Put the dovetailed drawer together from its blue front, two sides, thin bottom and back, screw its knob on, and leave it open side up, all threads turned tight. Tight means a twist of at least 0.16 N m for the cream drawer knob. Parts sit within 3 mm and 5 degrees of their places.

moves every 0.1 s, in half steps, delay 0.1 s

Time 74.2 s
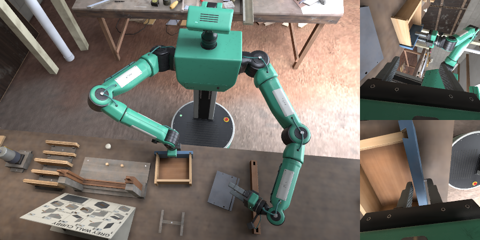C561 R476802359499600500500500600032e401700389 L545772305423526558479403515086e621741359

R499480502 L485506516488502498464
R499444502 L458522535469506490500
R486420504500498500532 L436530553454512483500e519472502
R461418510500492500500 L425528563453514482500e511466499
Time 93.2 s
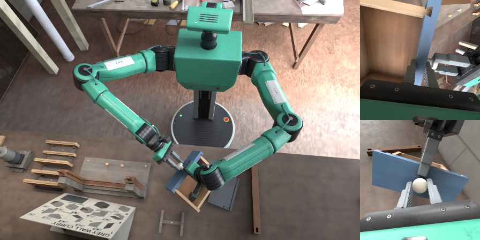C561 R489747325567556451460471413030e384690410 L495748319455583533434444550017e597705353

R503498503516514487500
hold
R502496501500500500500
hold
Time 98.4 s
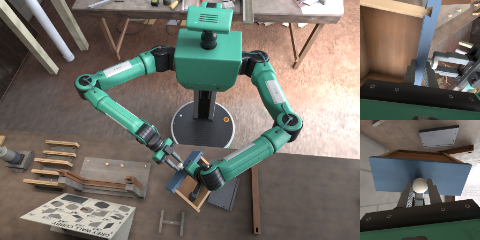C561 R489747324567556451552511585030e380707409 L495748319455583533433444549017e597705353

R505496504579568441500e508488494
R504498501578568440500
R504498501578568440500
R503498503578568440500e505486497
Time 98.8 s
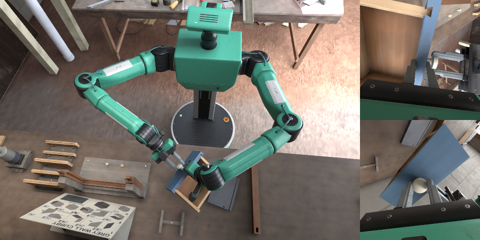C561 R489747324567556451574444537030e380704409 L495748319455583533433444550017e597705353

R503496503579568441500
R503496503578566440500e509480495
R504496501578568440500
R504496501578568440500
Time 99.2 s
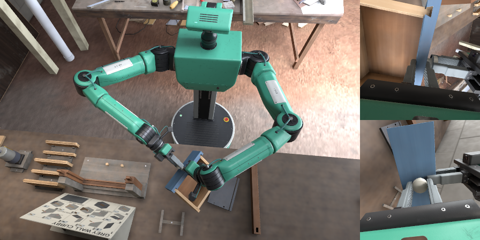C561 R489747324567556451541417462030e381700410 L495748319455583533433444550017e597705353

R504496501579568441500
R503498503581568439500
R503496503578568440500e515466497
R503496503571564445500
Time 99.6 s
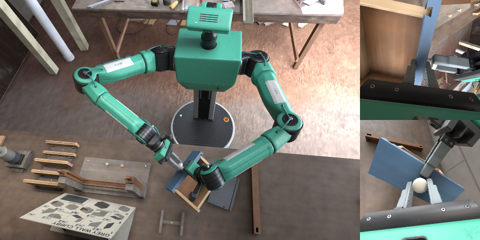C561 R489747324567556451478452415030e383694410 L495748319455583533434444550017e597705353

R504496501546540465500
R504496501517516485500
hold
hold
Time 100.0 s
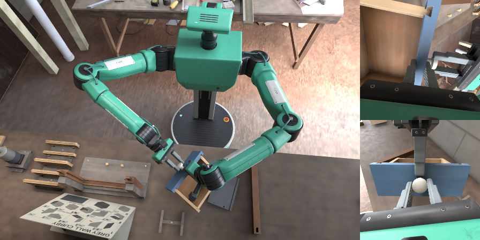C561 R489747324567556451450485415030e385689410 L495748319455583533434444550017e597705353

hold
R503496503499500502514
hold
hold
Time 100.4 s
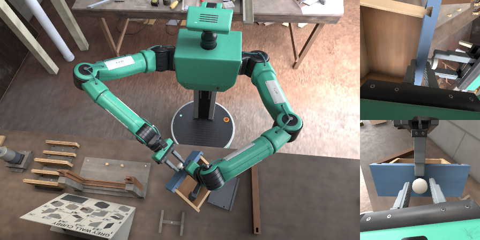C561 R489747324567556451450485415044e385688410 L495748319455583533434444550017e597705353

hold
R503498503495494503500
R502498504468474523500
R499498504442452543500
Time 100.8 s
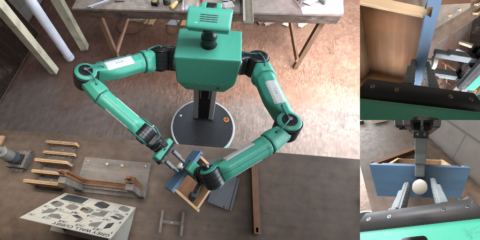C561 R489746324567556451454480414044e385689410 L495748319455583533434444550017e597705353

R502498504430440554500
R503498503426438556500
R503498503426438556500
R502498504426438556500
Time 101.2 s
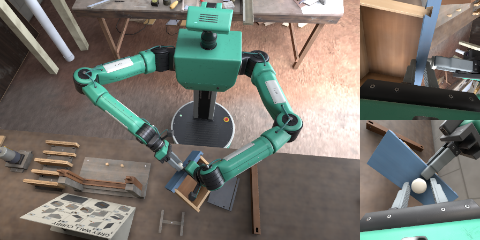C561 R489746324567556451508429430044e382695410 L495748319455583533434444550017e597705353

R502498504426436556500
R502498504426436556500
R503498503426438556500e499518494
R503500503426438556500
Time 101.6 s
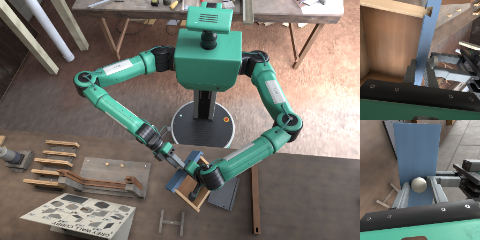C561 R489746324567556451560420492044e381701410 L495748319455583533434444550017e597705353

R505498504427438554500
R503498503427438554500
R503496503426436556500e504510493
R503498503425436557500
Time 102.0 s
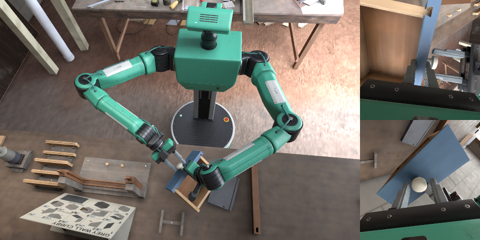C561 R489747324567556451573463558044e380705410 L495748319455583533434444550017e597705353

R503498503426438556500
R502500504427438554500
R502498504426438556500
R502498501426436556500
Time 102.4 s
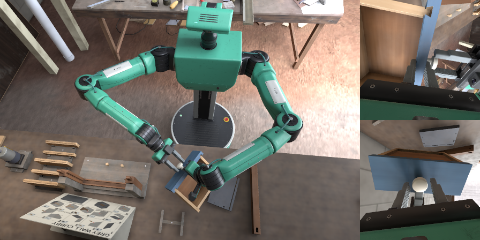C561 R489747324567556451539529587044e380707409 L495748319455583533434444550017e597705353

R503496503426436556500e501508496
R503498503426438556500
R503498503426438556500
R502500504428438557500
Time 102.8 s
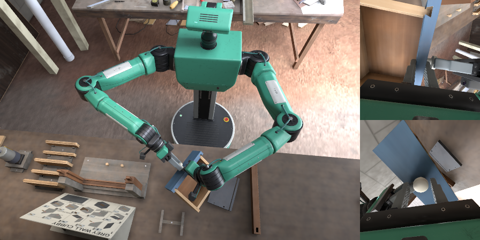C561 R489746324567556451480577560044e379709409 L495748319455583533434444550017e597705353

R500498503426438556500e503502497
R503498503426436556500
R503496503426436556500
R503498503431442552460
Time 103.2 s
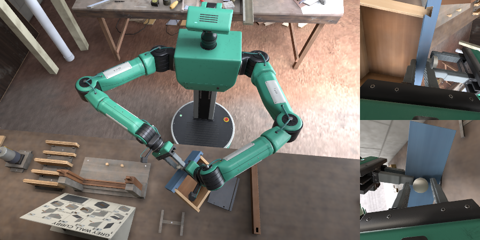C561 R489746324567556451434575495044e379710409 L495748319455583533434444550017e597705353

R502498504458464533460
R503496503484486513463
R503496503
R503498503504504495500
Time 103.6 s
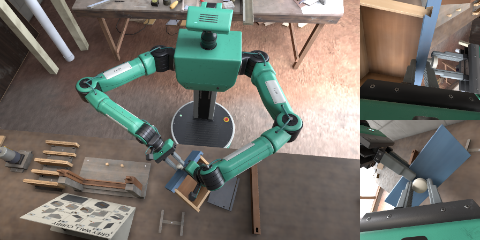C561 R489747324567556451426555462030e379711409 L495748319455583533434444550017e597705353

R503498503532528474500e503496497
R503498503562552453500
R506496502575564443500
R506498502579568441500
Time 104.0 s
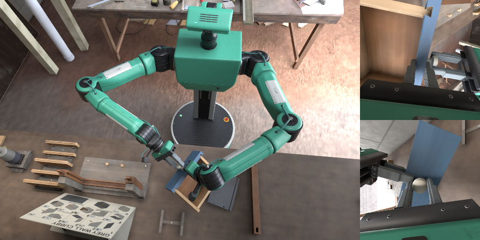C561 R489747324567556451436577500030e379710409 L495748319455583533434444550017e597705353

R504498501579568441500e504492495
R503498503578566440500
R505496504578568440500
R505496504578568440500e503494497
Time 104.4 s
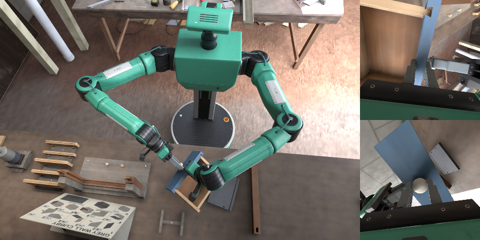C561 R489747324567556451489572568030e379709409 L495748319455583533434444550017e597705353

R504496501578568440500
R504498501578568440500e508490494
R504498501577566441500
R503496503578568440500
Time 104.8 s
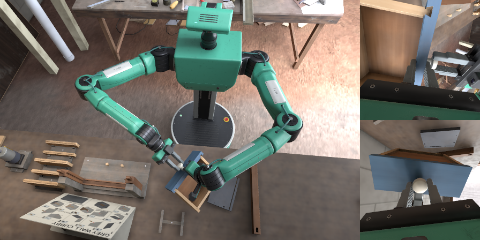C561 R489747324567556451550515585030e380707409 L495748319455583533434444550017e597705353

R503496503578568440500e503490497
R503496503579568441500
R504496501579568441500e508486494
R504498501578568440500
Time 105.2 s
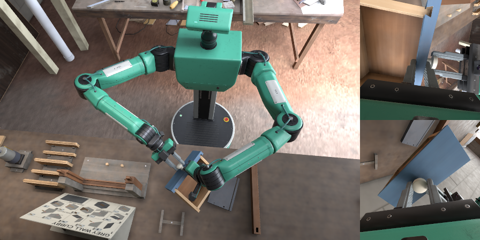C561 R489747324567556452574446540030e380705409 L495748319455583533434444550017e597704353

R504496501577568441500
R503496503578568440500e505484497
R503496503578568440500
R503498503579568441500e509478495
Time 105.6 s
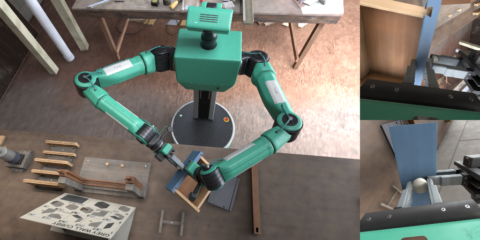C561 R489747324567556451544417465030e381702409 L495748319455583533434444550017e597705353

R504498501579566441500
R504496501578568440500
R504496501577568441500e515470494
R503496503573562446500
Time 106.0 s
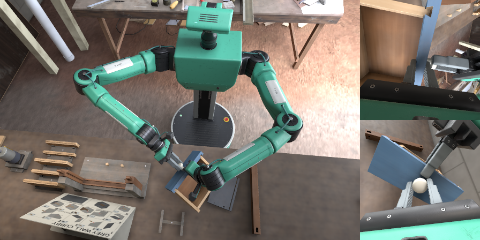C561 R489747324567556451481449416030e382697410 L495748319455583533434444550017e597705353

R503496503546540465500
R503498503517516485500
hold
hold
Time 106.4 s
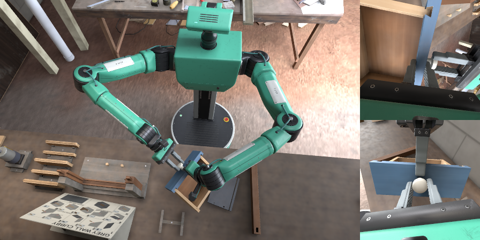C561 R489747324567556451453481414030e384692410 L495748319455583533434444550017e597705353

hold
R504496501499500502514
hold
hold
hold
